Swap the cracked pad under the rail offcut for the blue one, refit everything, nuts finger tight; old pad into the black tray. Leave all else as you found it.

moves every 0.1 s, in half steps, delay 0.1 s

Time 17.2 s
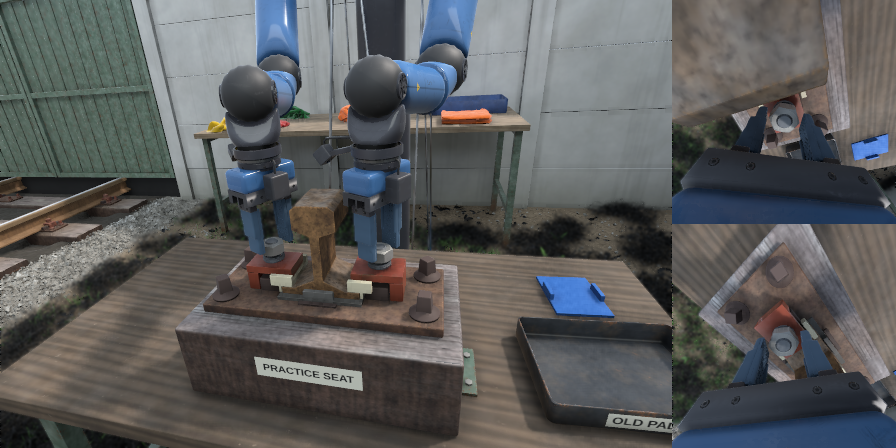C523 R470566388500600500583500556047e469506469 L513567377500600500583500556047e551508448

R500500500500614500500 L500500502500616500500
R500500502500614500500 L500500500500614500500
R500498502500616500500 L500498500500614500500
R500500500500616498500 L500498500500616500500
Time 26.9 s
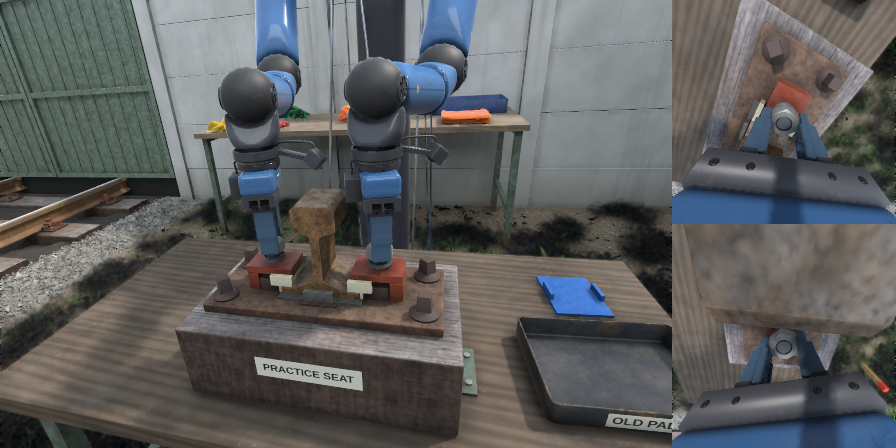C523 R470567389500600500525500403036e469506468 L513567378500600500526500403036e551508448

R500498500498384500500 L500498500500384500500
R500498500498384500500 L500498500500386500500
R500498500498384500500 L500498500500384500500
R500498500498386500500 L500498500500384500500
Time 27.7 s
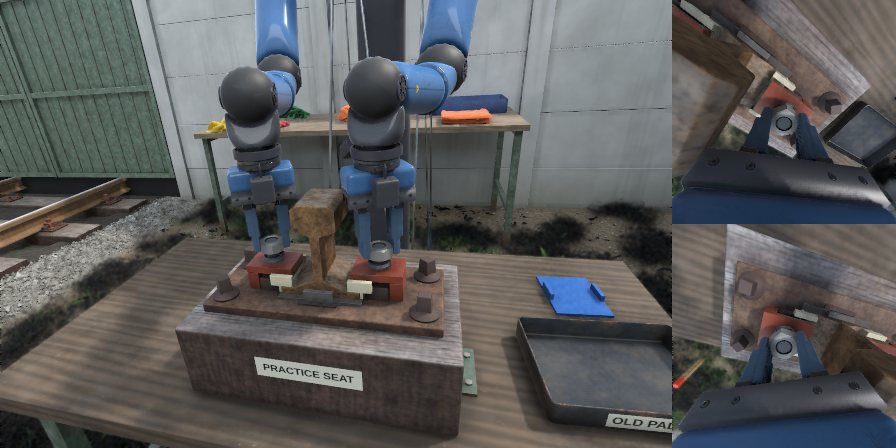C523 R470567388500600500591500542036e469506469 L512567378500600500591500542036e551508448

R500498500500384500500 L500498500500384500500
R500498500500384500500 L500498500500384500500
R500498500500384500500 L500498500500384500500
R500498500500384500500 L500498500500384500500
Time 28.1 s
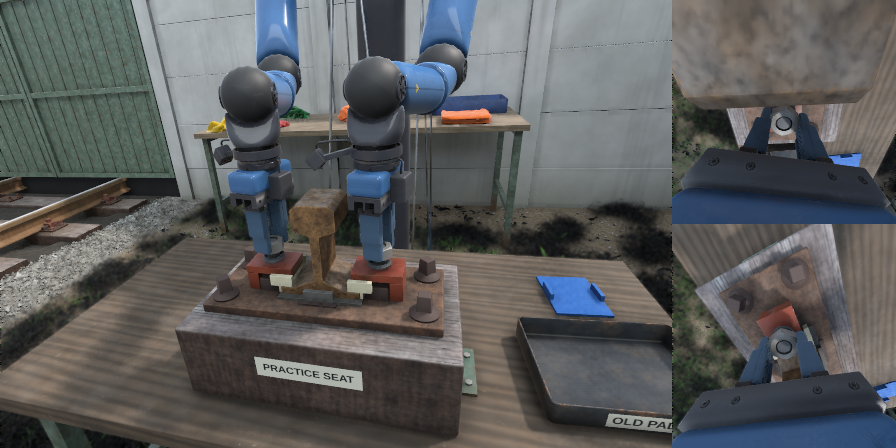C523 R470567388500600500526500597036e469506468 L512567378500600500526500596036e551508448

R500498500500386500500 L500498500500386500500
R500498500500388500500 L500498500500386500500
R500498500500396500511 L500498500500396500511
R500498500500432500500 L500498500500434500500
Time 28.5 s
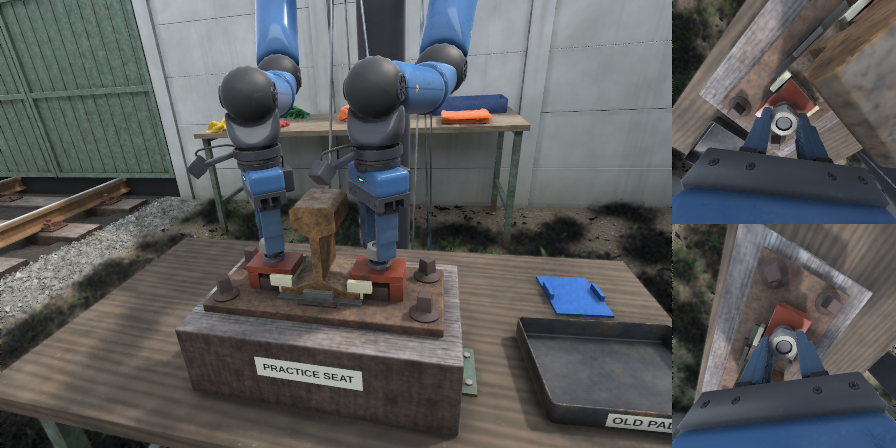C523 R470567389500600500445500583036e469506469 L512567378500600500444500583036e551508448

R500498500500472500500 L500498500500474500500
L500498502500494500500
hold
R500500502
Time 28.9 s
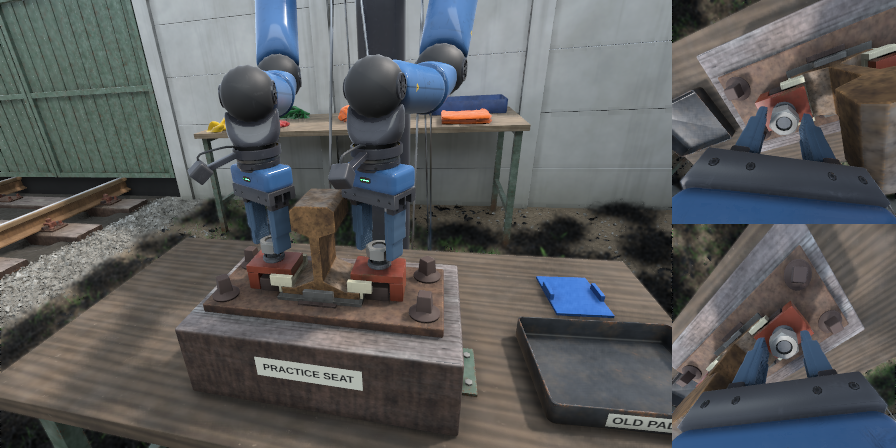C523 R470566388500600500428500570047e469506468 L512567378500600500428500570047e551508448

hold
L500500500
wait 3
R500500500500550498500 L502500501500548500500
R500500500500598498500 L502500501500596500500
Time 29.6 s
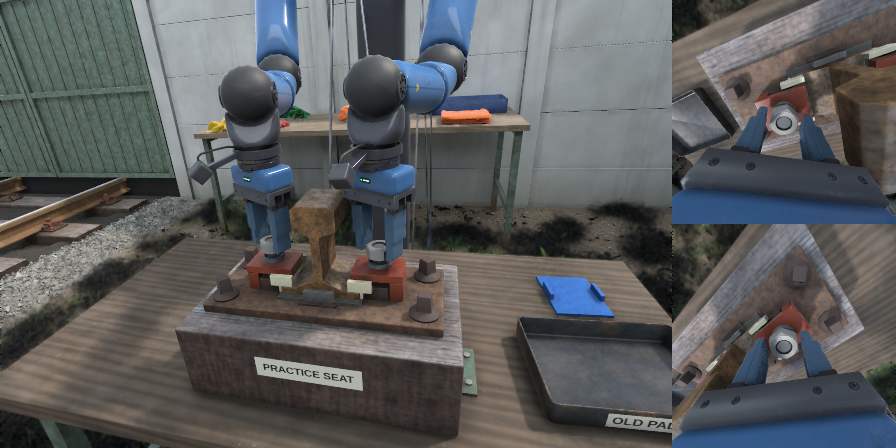C523 R470567388500600500440500580047e469506469 L513567378500600500439500580047e551508448

R500500500500614500500 L500500500500614500500
R500500500500614500500 L500498500500616500500
R500500500500614500500 L500498500500614500500
R500500500502616500500 L500500500500614500500
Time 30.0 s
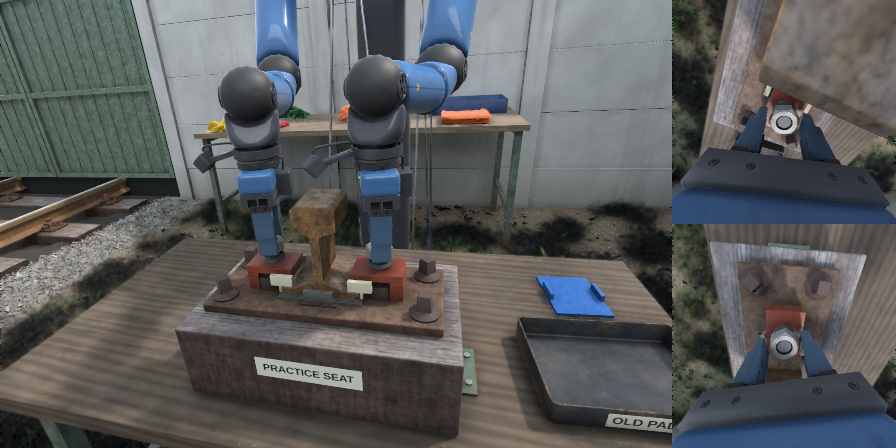C523 R470567388500600499521501598047e469507469 L513567378500600500521500598047e551508448

R500498502502616500500 L500500500500616500500
R500498502500614500500 L500500500500616500500
R500500500500614500500 L500500502500614500500
R500500500500616500500 L500500502500614500500
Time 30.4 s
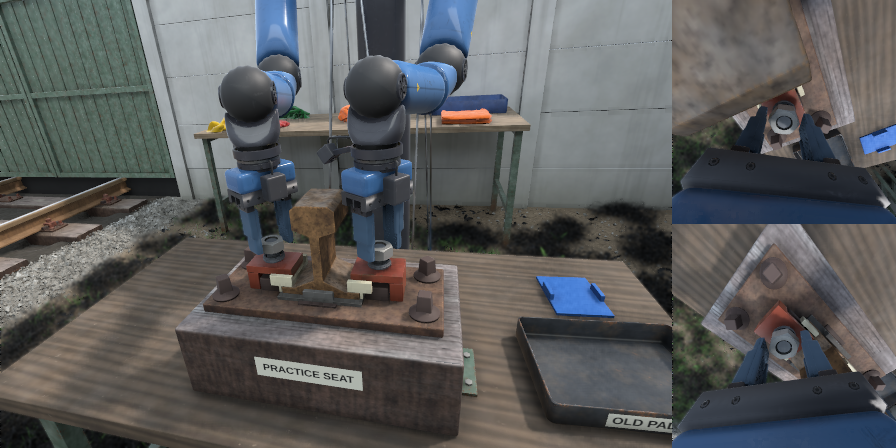C523 R470567388500600500593500537047e469506469 L513567378500600500593500537047e551508448

R500500500500616500500 L500500500500616500500
R500500500500614498500 L500500500500616500500
R500500500500614498500 L500500500500614500500
R500500502502616500500 L500500500500614500500
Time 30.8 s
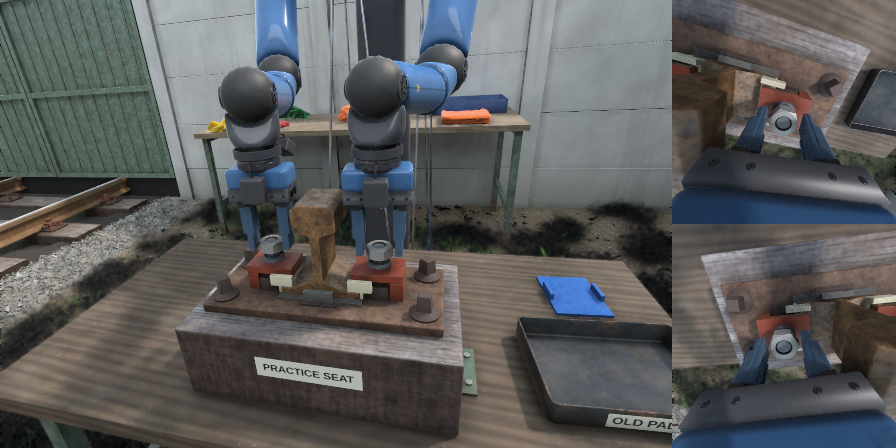C523 R470567388500600499588499452047e469507469 L513567378500600500588500453047e551508448

R500500502502616500500 L500500500500616500500
R500498500500614500500 L500500500500616500500
R500500500500614500500 L500500502500616500500
R500500500500616498500 L500498502500616500500
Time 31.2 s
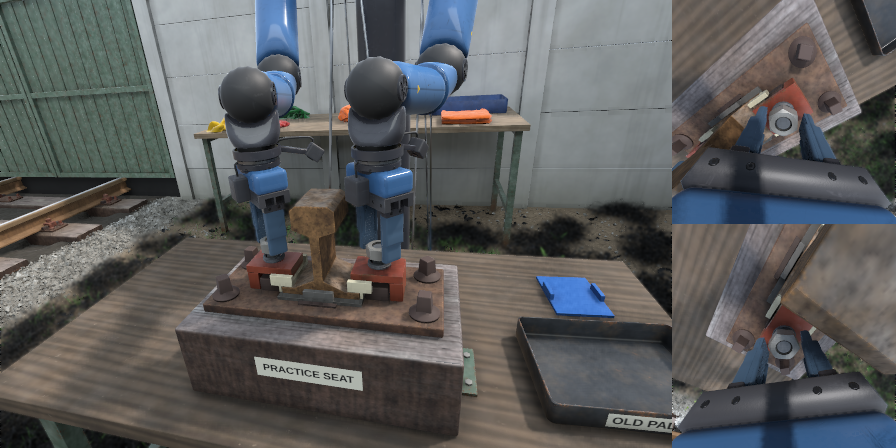C523 R470567388500600500531500405047e469506469 L513567378500600500530500405047e551508448

R500500500500616498500 L500500500500614500500
R500500500500616500500 L500500500500614500500
R500500500502614500500 L500500500500614500500
R500498500502614500500 L500500500498616500500
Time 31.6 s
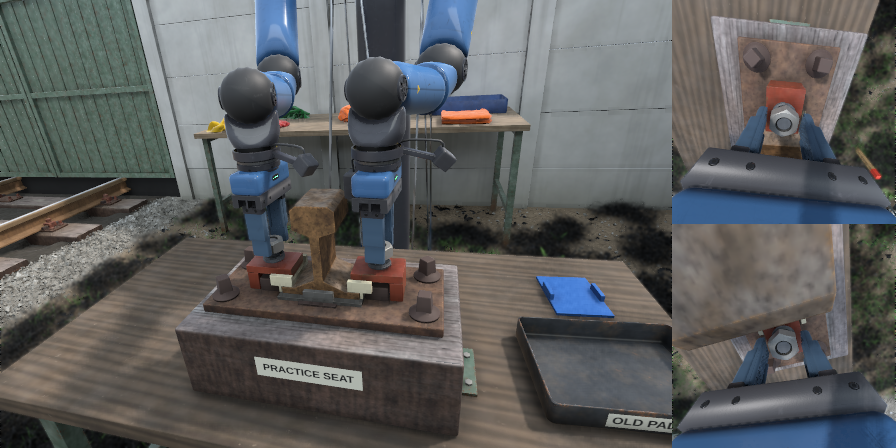C523 R470567388501600500447500415047e469506469 L513567378500600501447500415047e551508448

R500500502500614500500 L500500500498614500500
R500500502500606500460 L500500502500604500460
R500500502500566500460 L500498502500566500460
R500498500500526500460 L500498500500526500460
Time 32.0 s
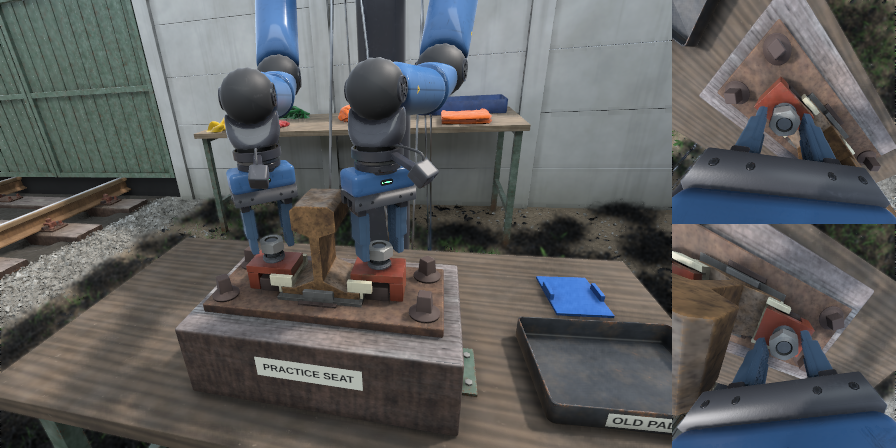C523 R470567389500600500404500472047e469506469 L513567378500600500404500472047e551508448

hold
L500500500500500500460
R500500500500500500490 L502500501500500500464
R500500500500500500490
R500500500500498500490
hold
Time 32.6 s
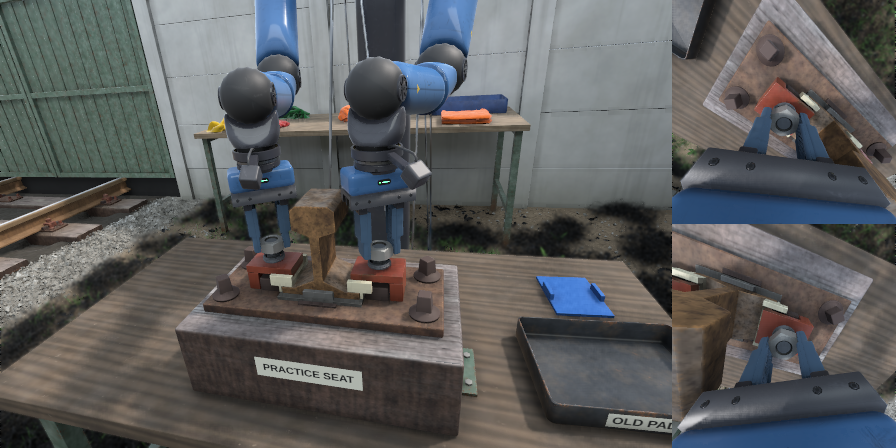C523 R470567389501600500404500473036e469506469 L513567378500600500404500473036e551508448

R500500500500500500500
hold
hold
R500500500500452500500 L500500502500452500500
R500500500500404500500 L500500502500402500500
